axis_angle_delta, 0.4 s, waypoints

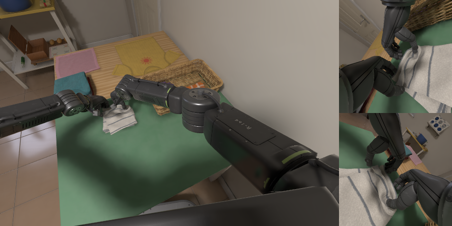R 601 160 836, 0 0 -100, 74 67 0, 34, tips 13 16 104, 18 63 105, 3 62 105, -11 63 102, -23 65 92. L 577 235 836, 0 0 -100, -94 35 0, 34, tips 12 -16 104, 18 -63 105, 3 -62 105, -11 -63 103, -23 -64 92. Base. Head -8 55. Camera 127 -8 1412, 57 -8 -82, -14 -99 0

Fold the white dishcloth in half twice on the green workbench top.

right position: 0.0 -3.4 4.1; rotation: 0.05 -0.03 1.00 3.5; thumb: 0.0 0.0 0.0; index: 0.0 0.0 0.0; middle: 0.0 0.0 0.0; ring: 0.0 0.1 0.0; little: 0.0 0.0 0.0
left position: -1.8 2.9 4.1; rotation: -0.01 -0.01 -1.00 3.9; gripper: 3.4; thumb: 0.0 0.0 0.0; middle: 0.0 0.0 0.0; ring: 0.0 0.0 0.0; little: 0.0 0.0 0.0
base: 0.0 0.0 0.0
